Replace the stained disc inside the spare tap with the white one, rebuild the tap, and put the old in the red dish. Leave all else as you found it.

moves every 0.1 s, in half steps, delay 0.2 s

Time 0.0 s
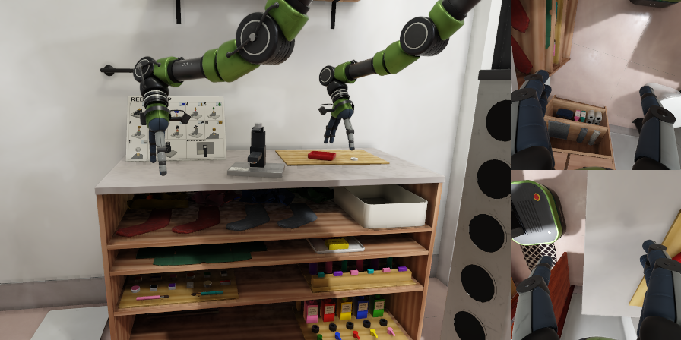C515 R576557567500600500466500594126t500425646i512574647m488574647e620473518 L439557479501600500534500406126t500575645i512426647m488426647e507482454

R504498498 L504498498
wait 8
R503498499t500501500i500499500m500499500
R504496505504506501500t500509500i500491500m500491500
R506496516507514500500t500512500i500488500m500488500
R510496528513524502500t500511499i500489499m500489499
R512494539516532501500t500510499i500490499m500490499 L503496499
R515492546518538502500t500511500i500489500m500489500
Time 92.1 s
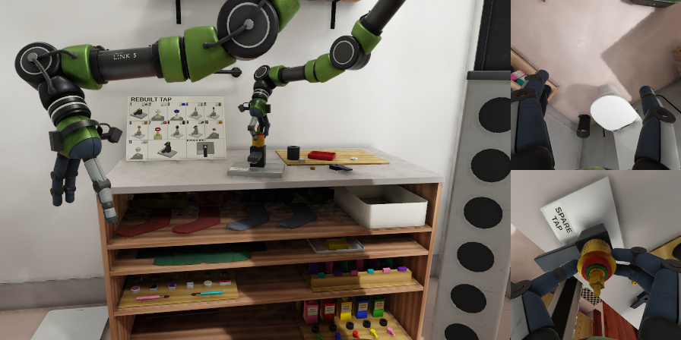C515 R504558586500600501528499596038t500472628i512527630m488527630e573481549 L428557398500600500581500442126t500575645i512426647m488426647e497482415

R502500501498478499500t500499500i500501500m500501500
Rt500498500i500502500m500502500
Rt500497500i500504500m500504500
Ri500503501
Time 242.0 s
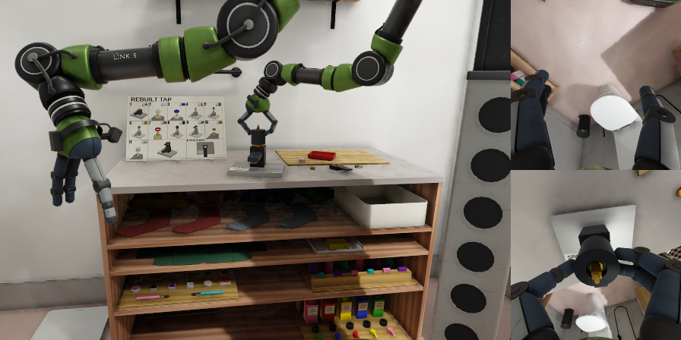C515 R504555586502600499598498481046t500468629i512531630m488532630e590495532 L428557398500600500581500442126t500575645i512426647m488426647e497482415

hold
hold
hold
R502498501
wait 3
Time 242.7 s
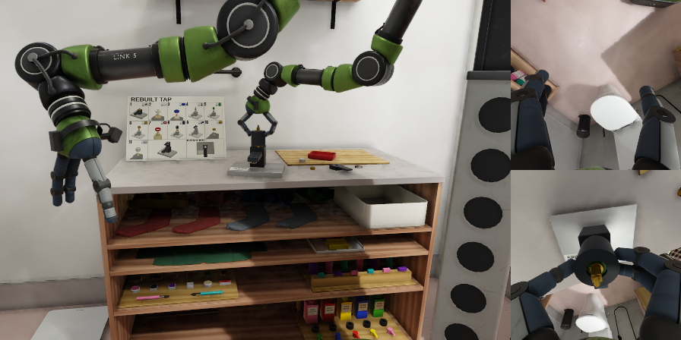C515 R504555586502600499598498481046t500468629i512531630m488532630e590495532 L428557398500600500581500442126t500575645i512426647m488426647e497482415

R503500499
R503502499
hold
R503504499
R503502499
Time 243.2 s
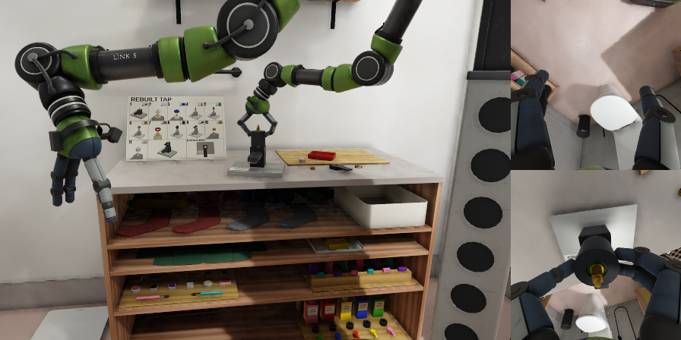C515 R503556586502600499598498481046t500468629i512531630m488532630e590495532 L428557398500600500581500442126t500575645i512426647m488426647e497482415

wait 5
Rt500504499i500497499m500496499
R503496499t500500501i500499500m500499500
R504486501t500499502i500501501m500501503
R504470501t500497503i500503503m500503504
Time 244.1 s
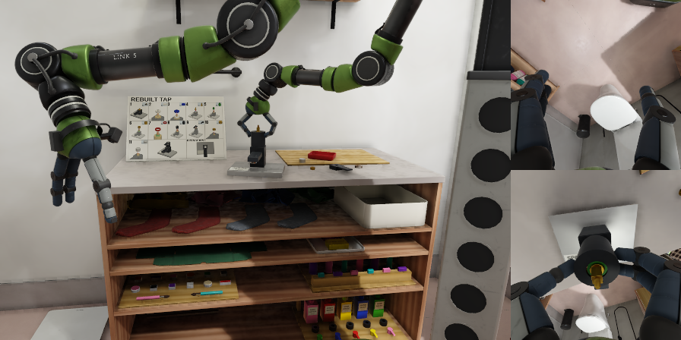C515 R503556586502600499598498481047t500468629i512531630m488532630e590495532 L428557398500600500581500442126t500575645i512426647m488426647e497482415

R502442501t500497505i500504505m500504506
R506416502t500501500i500500499m500497498
R521402509500496500500t500505498i500496498m500495498
R542408520500490500500t500503496i500497497m500497496
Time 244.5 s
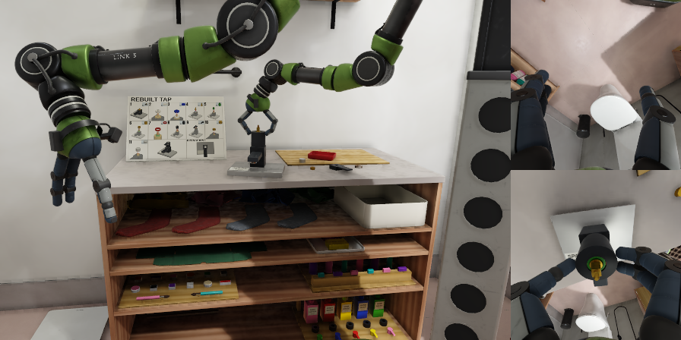C515 R504550586502600499598498481054t500464633i512535634m488536635e590495532 L427557398500600500581500442126t500575645i512426647m488426647e497482415

R571448535500482500500t500502499i500498500m500499500
R596494547498474499500t500504499i500496499m500497499
R611534554498472499500t500500499i500500499m500500499
R613552553497470501500t500505497i500496498m500496498
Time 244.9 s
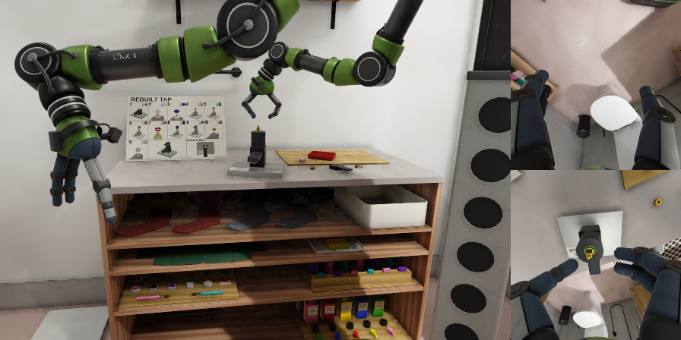C515 R513538591502600500599498490045t500469630i512530631m488531632e594496533 L428557398501600500581500442126t500575645i512426647m488426647e497482415

R615562547499470502500t500499500i500501500m500501500
R615564540499470502500m500501500
R618566532500470500500t500497501
R619566523500470500500
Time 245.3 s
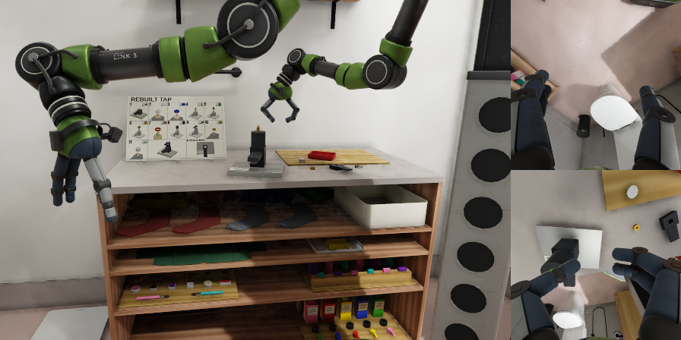C515 R529546598501600499600499505042t500471629i512529630m488529631e602498533 L428557398500600500581500442126t500575645i512426647m488426647e497482415

R620566514500470500500
R621566505500470500500
R622566497502470501500
R622566489501470503500
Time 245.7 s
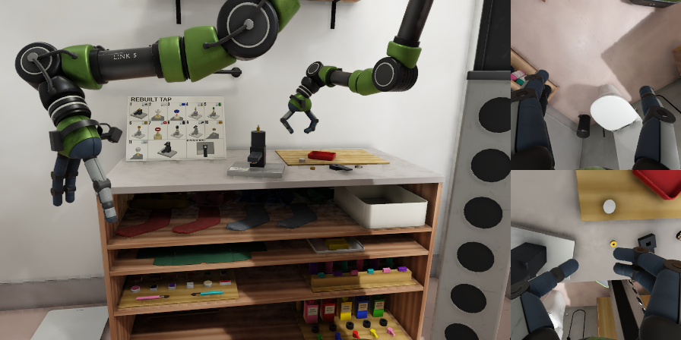C515 R549557602501600499597499522045t500468630i512530631m488531631e609499531 L428557398500600500581500442126t500575645i512426647m488426647e497482415

R621566484501472503500
R614566484502472501500
R599566484500476500500
R579564490500480500500
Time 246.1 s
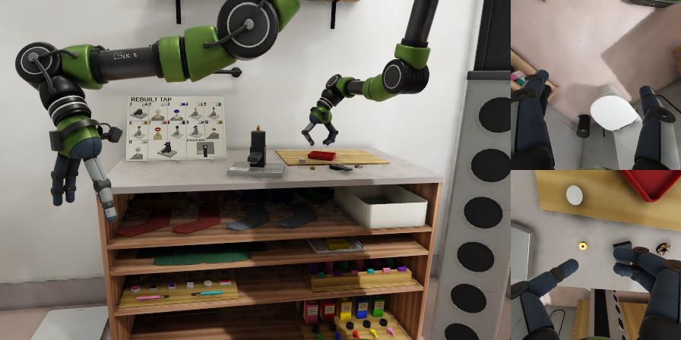C515 R569568601500600500592500539045t500468630i512530631m488531631e614501526 L428557398500600500581500442126t500575645i512426647m488426647e497482415

R550556493
R527546496
R511528498501498498500
hold
